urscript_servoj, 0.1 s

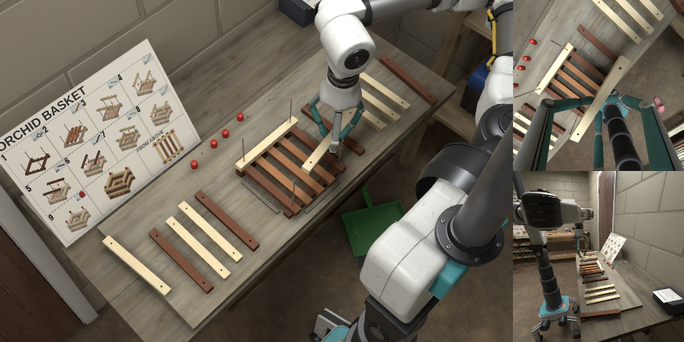R joints 89 63 -90 129 -91 90 56, 343 -202 191, 0 0 -100, -99 -16 0, 26, tips 0 -17 198, 17 11 199, -18 11 200. Torso joints 459. Base. Camera -75 430 1264, 38 -36 -85, -70 -71 -1
servoj([1.5574, 1.1064, -1.5655, 2.2469, -1.5931, 1.5732, 0.9762])
rq_move(218)
set_thumb([0.000, -0.017, 0.198])
set_index([0.017, 0.011, 0.199])
set_middle([-0.018, 0.011, 0.200])
set_torso([0.459])
set_base([0.000, 0.000, 0.0000])

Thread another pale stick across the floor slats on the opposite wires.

servoj([1.5428, 1.0081, -1.5589, 2.2897, -1.5934, 1.5724, 1.2700])
rq_move(239)
set_thumb([0.000, -0.002, 0.193])
set_index([0.011, -0.002, 0.196])
set_middle([-0.012, -0.002, 0.197])
